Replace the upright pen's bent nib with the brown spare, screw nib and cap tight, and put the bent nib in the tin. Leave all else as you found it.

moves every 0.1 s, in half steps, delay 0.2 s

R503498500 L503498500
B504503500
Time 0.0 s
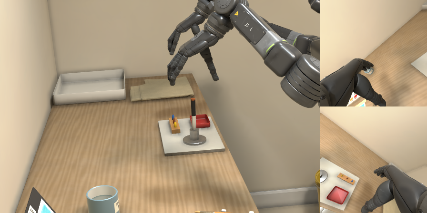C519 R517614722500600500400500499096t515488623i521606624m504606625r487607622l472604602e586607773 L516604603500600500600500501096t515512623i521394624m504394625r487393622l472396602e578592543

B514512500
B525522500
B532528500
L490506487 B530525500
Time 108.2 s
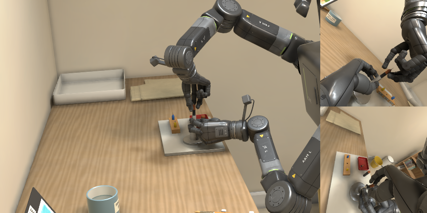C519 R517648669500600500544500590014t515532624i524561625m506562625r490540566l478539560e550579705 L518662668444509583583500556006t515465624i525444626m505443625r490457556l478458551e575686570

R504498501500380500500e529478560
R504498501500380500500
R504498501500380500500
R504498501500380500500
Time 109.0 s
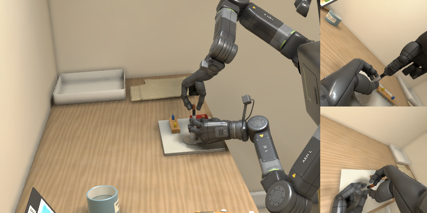C519 R518648669501600500410501543014t515532624i524561625m506562625r490540566l479539560e561576731 L518662668444509583583500556006t515465624i525444626m505443625r490457556l478458551e575686570

R500498503500388500500e544556582
R500498503499400502500
R499498502499416502500t500504500i500495500m500495500
R498496499499448502500
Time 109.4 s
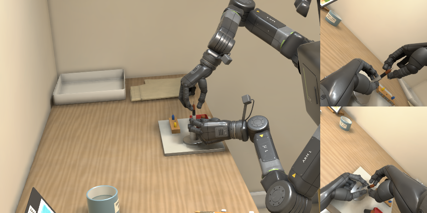C519 R519648669500600500405501469014t515532624i524561625m506562625r490540566l479539560e569586750 L518662668444509583583500556006t515465624i524444626m507443625r490457556l478458551e575686570

R500498500500474500500t500504500i500494500m500495500
R501498498500488500500t500504500i500494500m500495500
R503500500500490500500t500504500i500494500m500495500
R501498498500490500500t500504500i500496499m500494499
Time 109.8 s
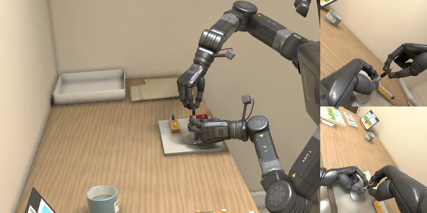C519 R518648670499600500425500434006t515536624i524556626m506557625r490540566l479539560e572592756 L518662668444509583583500556006t515465624i524444626m507443625r490457556l478458551e575686570

R503498500500504500500t500502499m500498499
R503500497501540498500t501506497i499497498m500497497r500500498l500500498e497474487
R505500497501572498500t501509496i498496498m499496497r500500497
R504498495500594500500t501507498l501500497
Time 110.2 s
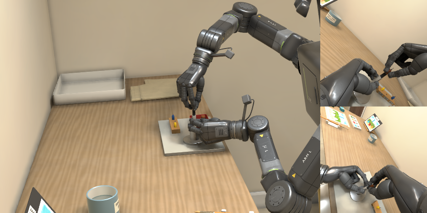C519 R518648670500600500428499431001t515537625i524553626m506554626r490540566l479539560e572593756 L518662668444509583583500556006t515465624i524444626m507443625r490457556l478458551e575686570

R504498495500604500500t501507498r500500497
R501496496500614500500r500500497l501500498
R501496496500620500500i499495498l500500498 Lt503478491m499507497
R501496496502624501500r500500497l500500498
